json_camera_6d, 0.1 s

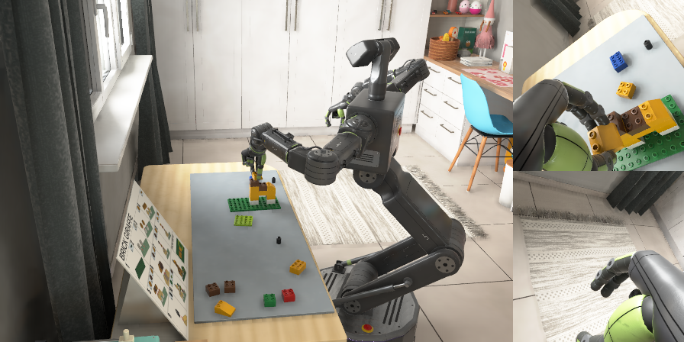R 395 -230 2572, -2 92 39, -80 -25 55, 50, tips 15 14 124, 24 79 125, 6 79 126, -10 40 66, -21 39 60. L 2 12 1862, -3 91 41, 27 40 -88, 26, tips 15 -26 124, 24 -67 125, 6 -67 125, -10 -43 56, -22 -41 51. Base. Camera 911, 1 -92 -40
{"right": {"position": [0.395, -0.230, 2.572], "rotation": [-0.602, 0.296, -0.742, -0.798, -0.249, 0.548], "gripper": 0.050, "thumb": [0.015, 0.014, 0.124], "index": [0.024, 0.079, 0.125], "middle": [0.006, 0.079, 0.126], "ring": [-0.010, 0.040, 0.066], "little": [-0.021, 0.039, 0.060]}, "left": {"position": [0.002, 0.012, 1.862], "rotation": [0.963, -0.084, 0.257, 0.268, 0.402, -0.875], "gripper": 0.026, "thumb": [0.015, -0.026, 0.124], "index": [0.024, -0.067, 0.125], "middle": [0.006, -0.067, 0.125], "ring": [-0.010, -0.043, 0.056], "little": [-0.022, -0.041, 0.051]}, "base": [0.000, 0.000, 0.000]}

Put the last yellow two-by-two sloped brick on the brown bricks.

{"right": {"position": [0.395, -0.230, 2.572], "rotation": [-0.602, 0.296, -0.742, -0.798, -0.249, 0.548], "gripper": 0.049, "thumb": [0.015, 0.015, 0.124], "index": [0.024, 0.079, 0.125], "middle": [0.006, 0.079, 0.126], "ring": [-0.010, 0.040, 0.066], "little": [-0.021, 0.039, 0.060]}, "left": {"position": [0.022, 0.016, 1.897], "rotation": [0.987, -0.047, 0.153, 0.159, 0.415, -0.896], "gripper": 0.011, "thumb": [0.018, -0.053, 0.115], "index": [0.022, -0.054, 0.121], "middle": [0.005, -0.054, 0.120], "ring": [-0.010, -0.043, 0.055], "little": [-0.021, -0.041, 0.051]}, "base": [0.000, 0.000, 0.000]}
